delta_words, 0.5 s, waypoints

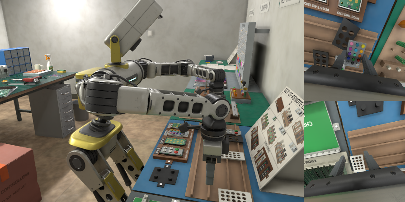R 165 415 591, 0 100 0, 23 0 97, 56. L 306 433 1086, 1 100 0, 26 0 97, 48. Base. Camera 1300, 0 30 95, 100 1 0

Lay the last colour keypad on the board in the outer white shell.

R right 0 L left 118 down 10 away 1 tipleft 1 close 2 B500500500
